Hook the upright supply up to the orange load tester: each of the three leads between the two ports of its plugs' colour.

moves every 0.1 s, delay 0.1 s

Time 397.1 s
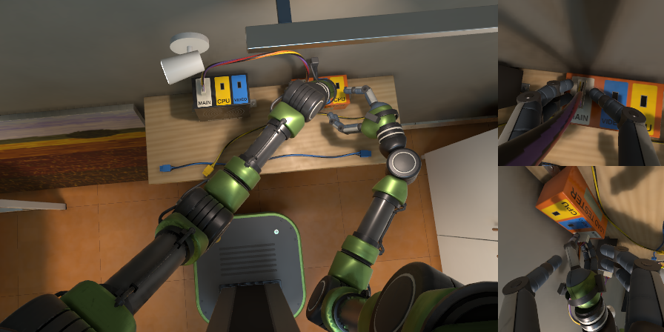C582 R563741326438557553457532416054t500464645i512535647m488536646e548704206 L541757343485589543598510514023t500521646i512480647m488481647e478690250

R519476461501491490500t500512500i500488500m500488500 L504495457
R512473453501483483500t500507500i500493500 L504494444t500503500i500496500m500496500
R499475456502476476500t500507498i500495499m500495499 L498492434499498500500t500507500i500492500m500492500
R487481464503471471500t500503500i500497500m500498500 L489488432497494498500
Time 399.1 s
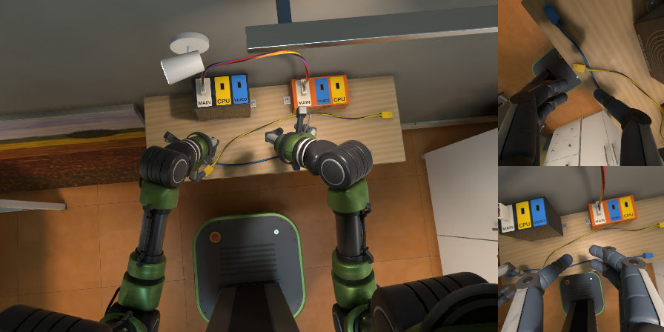C582 R524717302496587549600501506024t500479646i512520647m488520646e561703198 L472746287508599491554503584038t500528646i512473647m488473647e443704193

hold
R499499499
hold
hold
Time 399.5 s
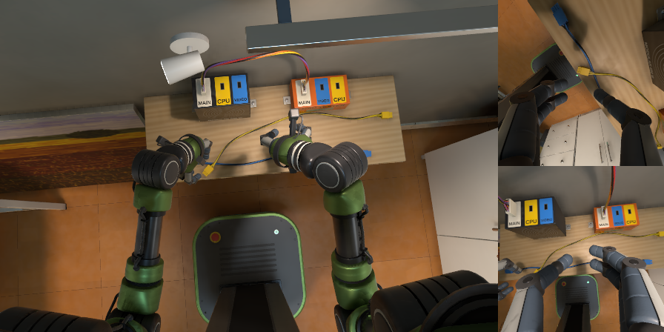C582 R523717302495587550600500509024t500479646i512520647m488520646e561703198 L470747287509599491552503585038t500528646i512473647m488473647e443704192

hold
hold
R501500499
hold
L501500500
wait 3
L500499499
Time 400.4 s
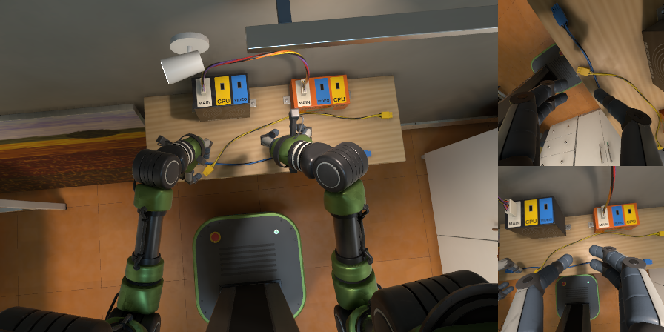C582 R523717302495587550600500509024t500479646i512520647m488520646e561703198 L470747287509599491552503585038t500528646i512473647m488473647e443704193

hold
R499500499 L499499499 B500499500
R498500499 L498500498 B500498500
R497500498 L497500498 B500497500
R496499498 L496500498 B501496500
R495499498 L495499498 B501495500
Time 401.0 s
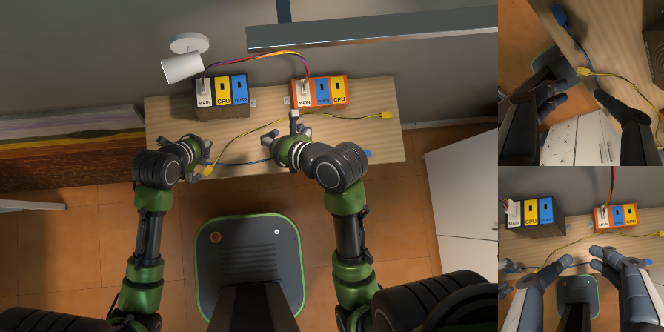C582 R523717302495587550600500509024t500479646i512520647m488520646e563703199 L471747287509599491552503585038t500528646i512473647m488473647e445704192

R494499498 L494499498 B501495500
R493500498 L493500498 B501494500
R492500497 L491500497 B501493500
R491500497 L490500497 B501493500
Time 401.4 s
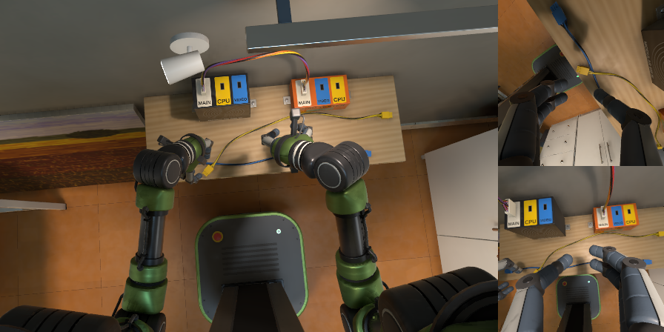C582 R524717302495587550600500509024t500479646i512520647m488520646e566703200 L471747287509599491552503585038t500528646i512473647m488473647e448703192

R490499496 L490499496 B501492500
R489499496 L489499496 B501491500
R488499496 L488499496 B501490500
R488500496 L487499496 B502490500
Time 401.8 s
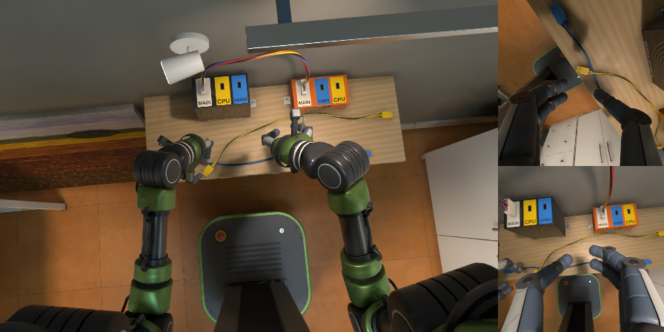C582 R524717302495587550600500509024t500479646i512520647m488520646e570703201 L471747287509599491552503585038t500528646i512473647m488473647e451703192

R486500496 L487500496 B502489500
R485500496 L485500496 B502489500
R484499496 L485500496 B502488500
R484499495 L484500495 B502488500
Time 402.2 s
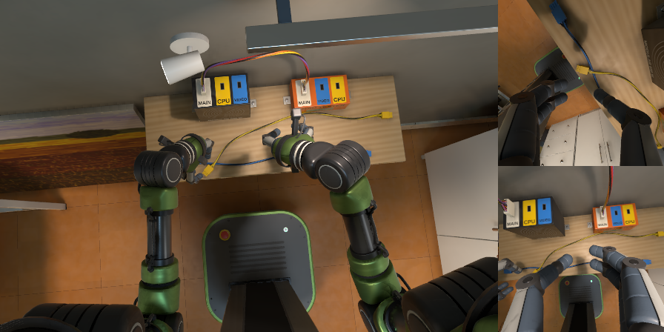C582 R524717302495587550600500509024t500479646i512520647m488520646e576703203 L471747287509599491552503585038t500528646i512473647m488473647e457703192

R483499495 L483500495 B502487500
R483500495 L482500495 B502486500
R482499495 L482499495 B502485500
R482500494 L482499495 B502485500
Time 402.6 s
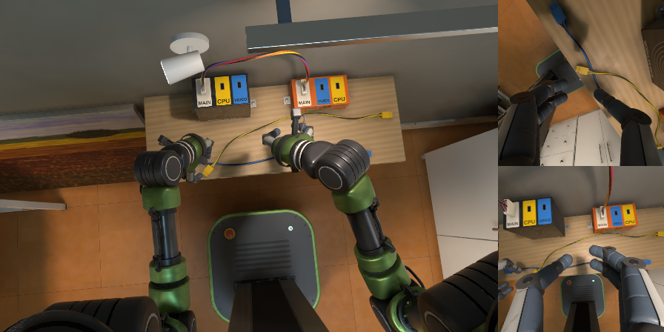C582 R524717302495587550600500509024t500479646i512520647m488520646e583703207 L471747287509599491552503585038t500528646i512473647m488473647e465703192

R481500494 L481499494 B502485500
R480500494 L480500494 B502485500
R479499494 L479500494 B502485500
R478499494 L479500494 B502484500
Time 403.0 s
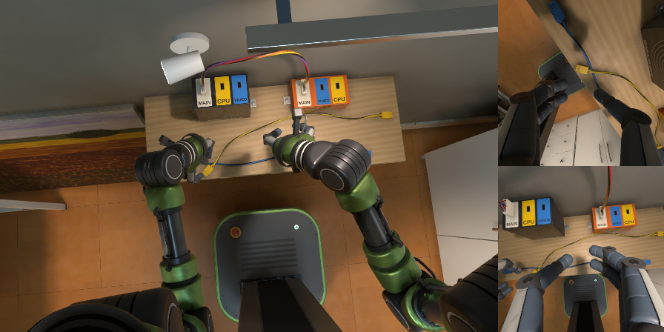C582 R525717302495587550600500509024t500479646i512520647m488520646e590704211 L472747287509599491552503585038t500528646i512473647m488473647e473702193

R478499494 L478499495 B502483500
R478500494 L479499494 B503483500
R479500494 L478499494 B503483500
R478500494 L478500494 B503483500
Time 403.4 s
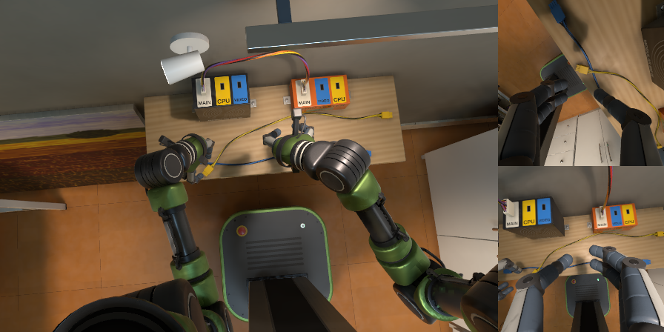C582 R525717302495587550600500509024t500479646i512520647m488520646e596704216 L472747287509599491552503585038t500528646i512473647m488473647e483702196

R478500494 L477500494 B502483500
R477499493 L477500494 B502483500
R477499493 L477499493 B502483500
R477499492 L478499493 B503483500
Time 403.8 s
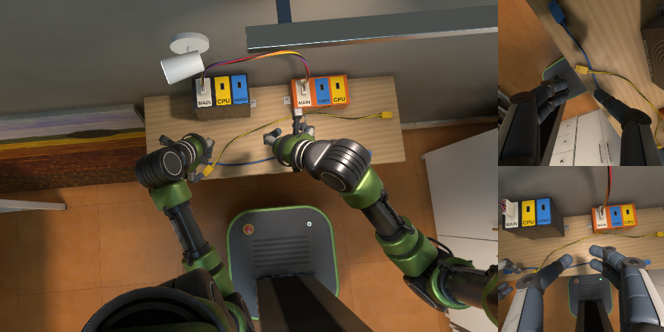C582 R525717302495587550600500509024t500479646i512520647m488520646e603705223 L472747287510599491552503585038t500528646i512473647m488473647e495703200

R477499493 L478500493 B503483500
R477499494 L478500494 B503483500
R477500494 L477500494 B503483500
R478499494 L477499494 B502483500
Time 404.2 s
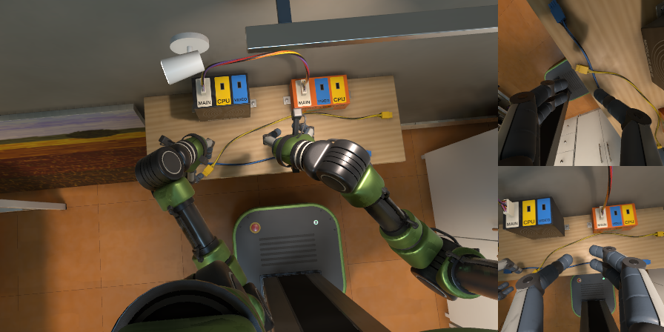C582 R524717302495587550600500509024t500479646i512520647m488520646e606705228 L472747287509599491552503585038t500528646i512473647m488473647e501703204

R478500493 L477499494 B502483500
R478499493 L478499493 B502483500
R478499493 L479499493 B503483500
R479500494 L479499494 B503483500
